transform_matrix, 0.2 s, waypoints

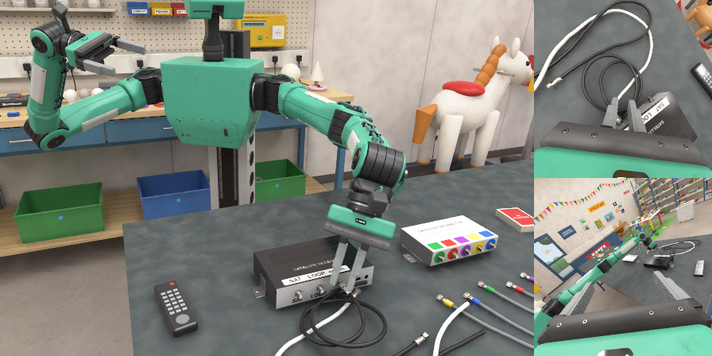R 564 -12 378, 4 98 -19, 95 -10 -31, 110. L 840 541 64, 47 -18 -87, -11 -98 15, 18. Camera 1405 548 492, -89 -23 -40, -25 97 1
right matrix: 0.323 0.945 0.043 0.564 0.170 -0.103 0.980 -0.012 0.931 -0.309 -0.194 0.378; gripper: 0.110
left matrix: 0.878 -0.111 0.466 0.840 -0.028 -0.983 -0.181 0.541 0.478 0.146 -0.866 0.064; gripper: 0.018

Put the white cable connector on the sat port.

right matrix: 0.323 0.946 0.044 0.564 0.168 -0.103 0.980 -0.012 0.931 -0.309 -0.192 0.378
left matrix: 0.750 -0.474 0.462 0.857 -0.437 -0.879 -0.192 0.533 0.497 -0.058 -0.866 0.055
